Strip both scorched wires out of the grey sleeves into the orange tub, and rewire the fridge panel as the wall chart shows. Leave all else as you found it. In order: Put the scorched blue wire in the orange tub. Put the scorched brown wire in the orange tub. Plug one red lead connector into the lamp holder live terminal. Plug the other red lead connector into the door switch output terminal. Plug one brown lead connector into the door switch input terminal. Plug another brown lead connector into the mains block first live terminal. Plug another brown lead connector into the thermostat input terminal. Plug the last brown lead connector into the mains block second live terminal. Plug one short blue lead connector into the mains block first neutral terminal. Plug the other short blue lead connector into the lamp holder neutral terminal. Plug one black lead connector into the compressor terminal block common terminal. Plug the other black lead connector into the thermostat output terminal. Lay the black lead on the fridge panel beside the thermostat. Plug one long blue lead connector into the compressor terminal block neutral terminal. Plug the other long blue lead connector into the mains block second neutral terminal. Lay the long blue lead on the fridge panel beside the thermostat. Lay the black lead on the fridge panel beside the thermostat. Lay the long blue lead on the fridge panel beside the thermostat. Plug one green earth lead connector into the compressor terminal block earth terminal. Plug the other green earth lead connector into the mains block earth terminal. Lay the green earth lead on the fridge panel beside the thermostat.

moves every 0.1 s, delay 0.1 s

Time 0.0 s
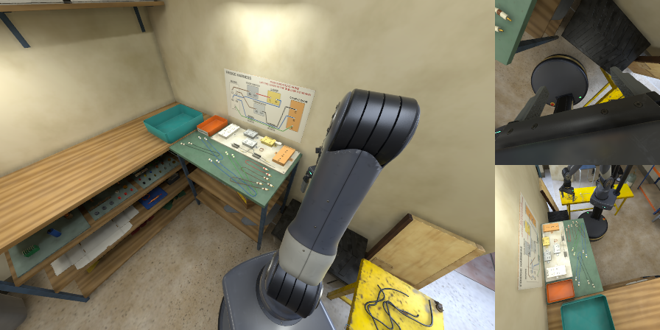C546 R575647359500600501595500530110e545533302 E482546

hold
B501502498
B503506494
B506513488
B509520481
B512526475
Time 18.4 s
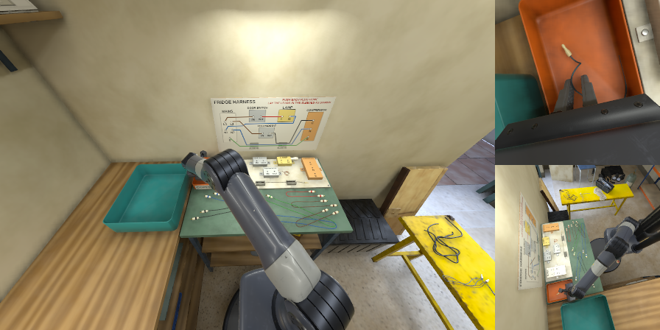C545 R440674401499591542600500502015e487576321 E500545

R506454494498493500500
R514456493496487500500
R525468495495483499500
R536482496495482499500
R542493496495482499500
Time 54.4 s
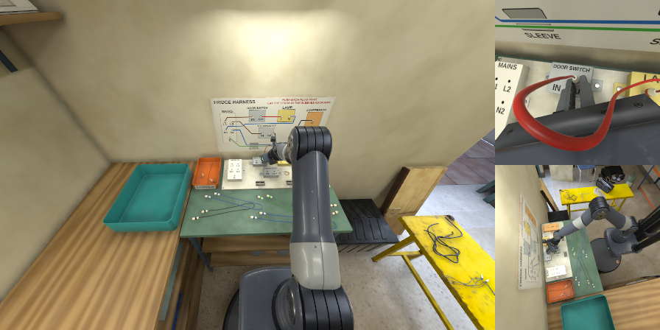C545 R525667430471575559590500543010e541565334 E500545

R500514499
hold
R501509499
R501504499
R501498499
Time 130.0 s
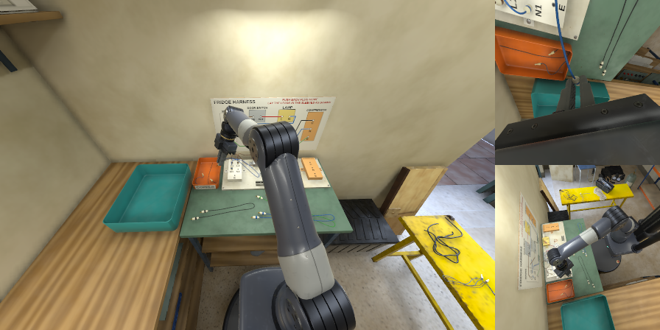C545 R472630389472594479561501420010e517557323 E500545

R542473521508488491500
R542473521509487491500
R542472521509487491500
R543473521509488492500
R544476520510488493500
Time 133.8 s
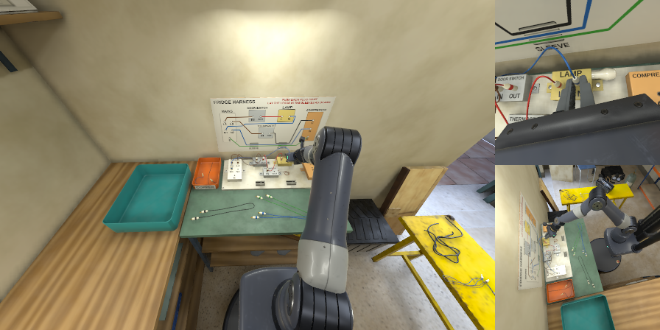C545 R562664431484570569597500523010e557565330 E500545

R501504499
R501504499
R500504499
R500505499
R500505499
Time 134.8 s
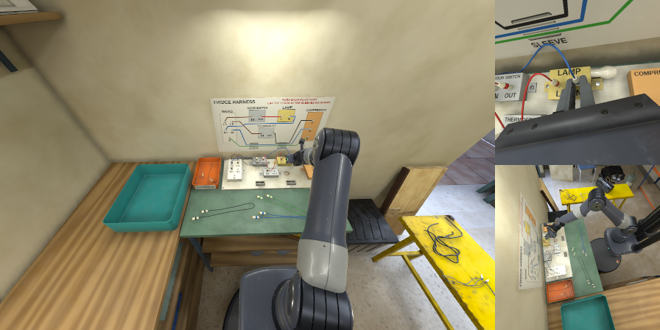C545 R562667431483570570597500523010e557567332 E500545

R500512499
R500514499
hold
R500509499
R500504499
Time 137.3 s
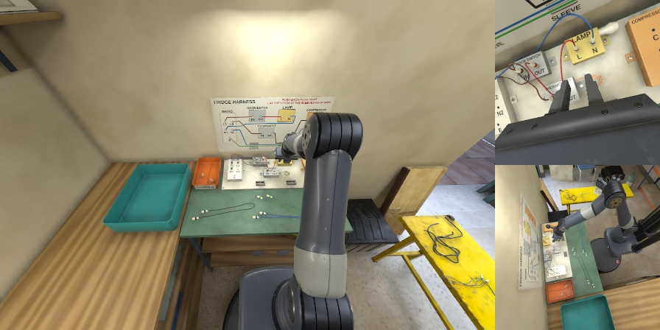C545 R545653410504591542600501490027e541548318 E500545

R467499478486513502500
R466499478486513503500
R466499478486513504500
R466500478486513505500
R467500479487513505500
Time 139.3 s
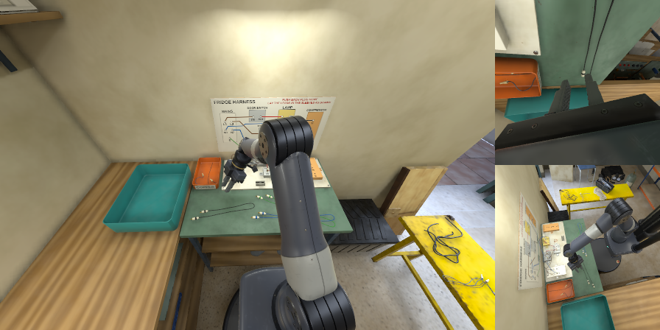C545 R470655363447581473545500411027e520551319 E500545

R469508479495513514500
R468509479495513514500
R469510479496512513500
R471512481497512513500
R479516486498510511500
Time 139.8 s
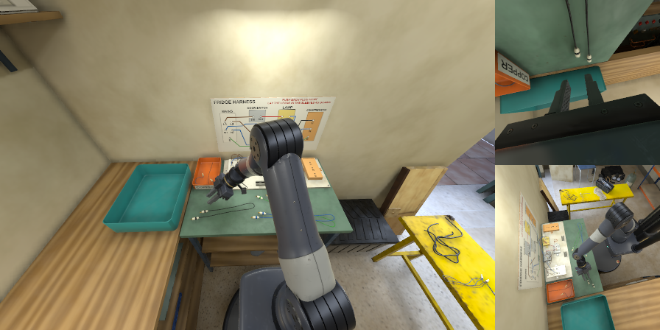C545 R452661352424562482523500403027e514554320 E500545

R489520492499506506500
R497516496500503503500
R500507498
hold
hold
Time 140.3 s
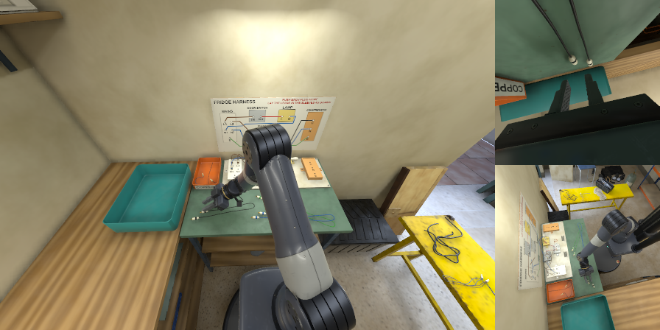C545 R449668350419557487517500401027e512559323 E500545

hold
R499508498500499500494
R496517497500498500500
R496518497500498500500
R498515498
R500512498
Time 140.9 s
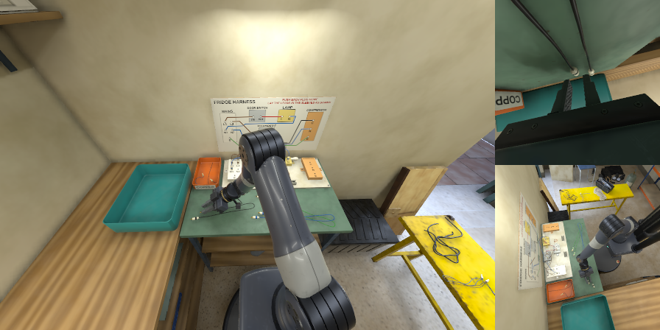C545 R447675349420557484519500402021e509565327 E500545

R500508499
R501504499
hold
R501500499500499500500
hold
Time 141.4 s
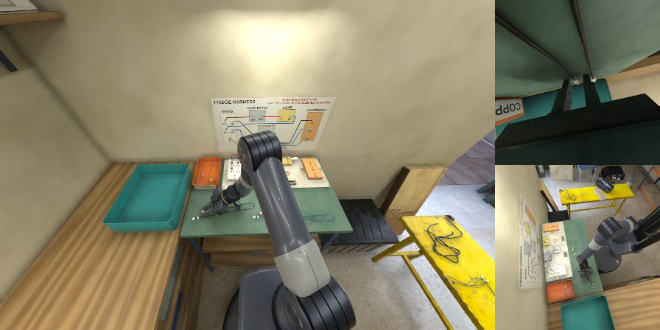C545 R447677349419557484519500402022e508567328 E500545

R501500499500500500478
hold
hold
hold
hold
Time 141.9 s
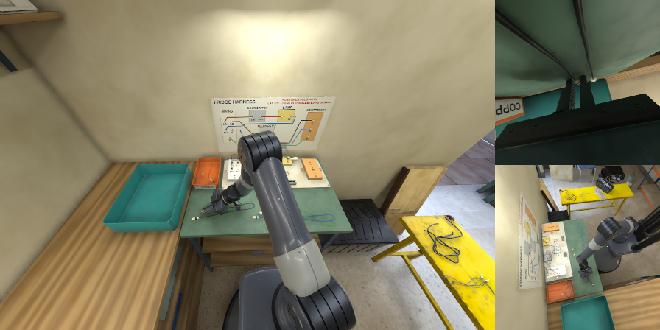C545 R447677349419557484519501402010e508567328 E500545

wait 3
R509480499501497497500
R519462499501494493500
R531458501502492491500
R539466501503490490500
R544468501504489489500
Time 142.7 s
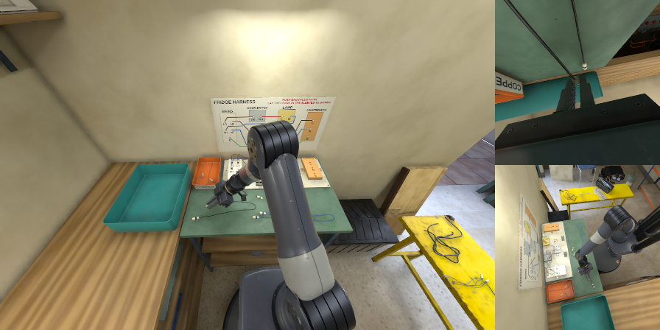C545 R457663350427565479528501404010e514555321 E500545

R545468502504489489500
R545469502504490489500
R546469501505490489500
R548472501505489489500
R550476502505489489500
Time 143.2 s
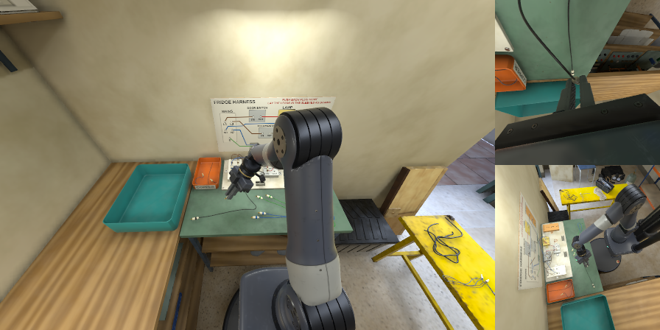C545 R484645351449582473549501413010e528540306 E500545

R553483502506489489500
R555490501507489490500
R556495501507489490500
R557498501507489490500
R557500501508489490500
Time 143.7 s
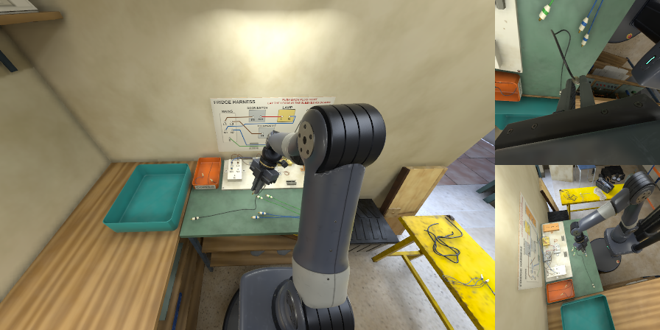C545 R514640352471593476565501424010e536535299 E500545

R557500501509489491500
R557499501509489491500
R556499501509489491500
R556499501509489492500
R557500501510489492500
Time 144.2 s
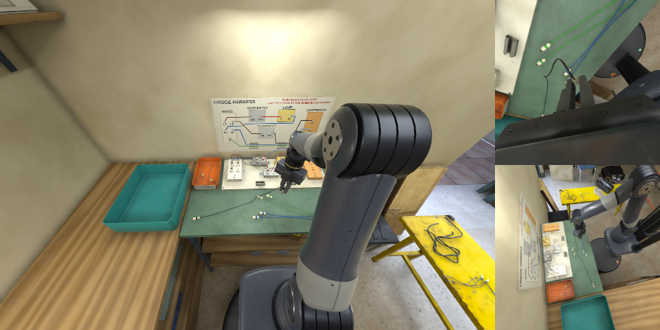C545 R544640352490599488579501439010e543532292 E500545

R557500502510489493500
R556500503510489493500
R554502508510489493500
R550504516511490494500
R540508531511490494500
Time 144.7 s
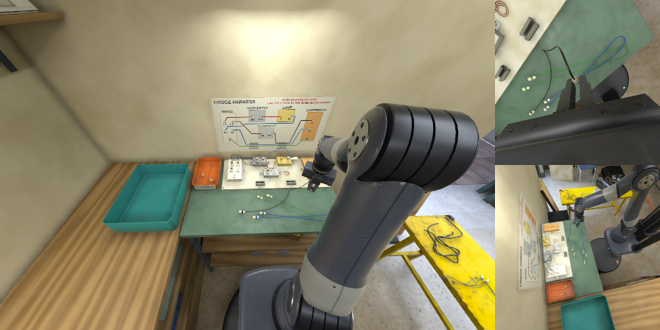C545 R574641357502600507590501456010e550532290 E500545

R528511543511489494500
R520513550512489495500
R515514552513489496500
R513514553513489497500
R512514552512490497500
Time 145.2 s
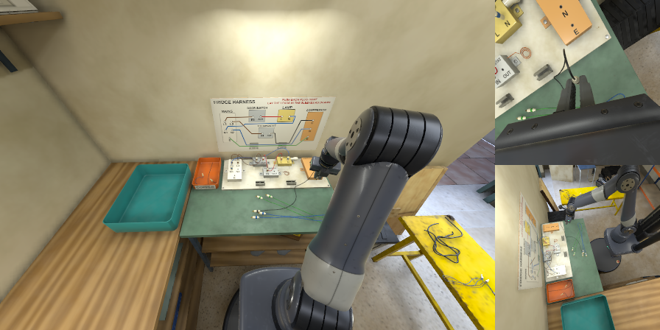C545 R585649383507596529597501476010e557540304 E500545

R513514553512490498500
R512514553513489498500
R512514552513489499500
R512514550513490499500
R511515547511491499500
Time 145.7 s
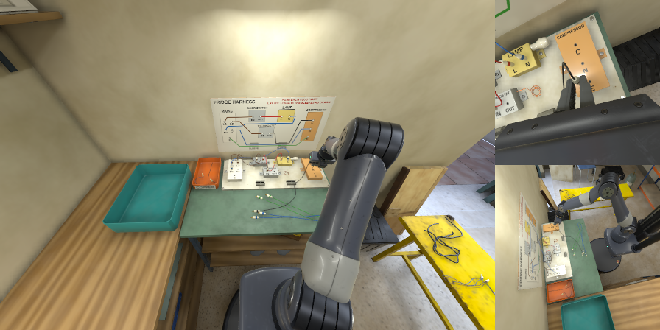C545 R592656411502587550600501495010e565555320 E500545

R509516543509493500500
R505516531506496500500
R502515519
R500508509
hold
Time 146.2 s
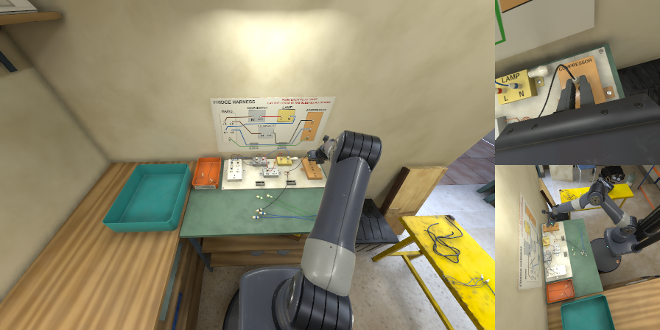C545 R595664426499582557600500502010e569568328 E500545

hold
hold
hold
hold
hold
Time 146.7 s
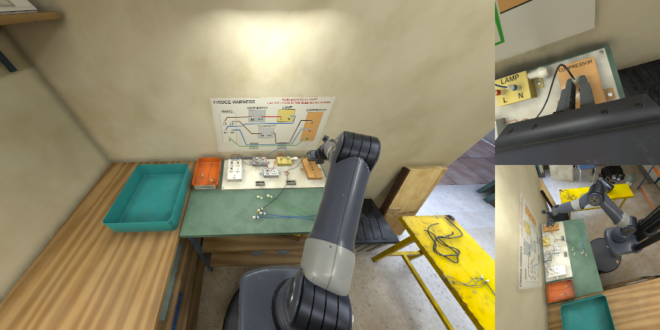C545 R595664426499582557600500502010e569568329 E500545

hold
hold
hold
hold
hold
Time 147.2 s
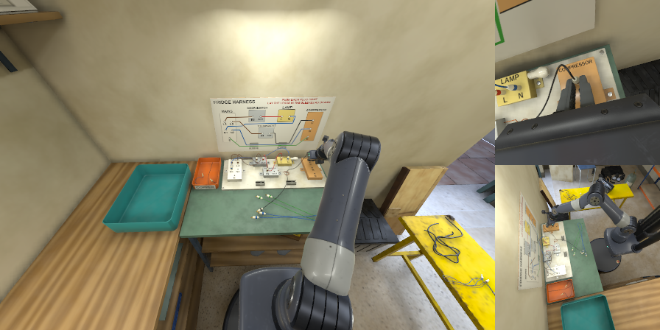C545 R595664426499582557600500502010e569568329 E500545

hold
hold
hold
hold
hold
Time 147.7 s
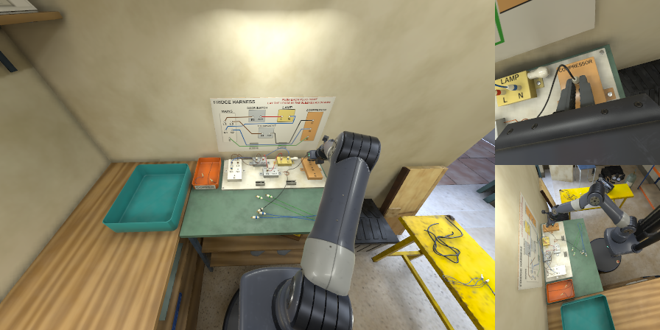C545 R595664426499582557600500502010e569568329 E500545

hold
hold
hold
hold
hold
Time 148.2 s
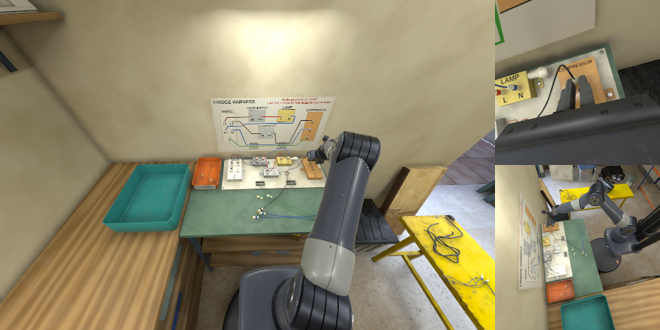C545 R595664426499582557600500502010e569568329 E500545

hold
hold
hold
R500502499502500500500
R500504499503500500500
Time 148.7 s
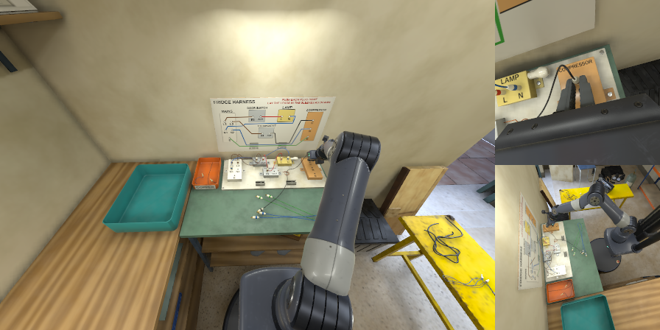C545 R595665426499581558600500502010e569568329 E500545

R500505499
R500504499
R500505499
R500506499
hold
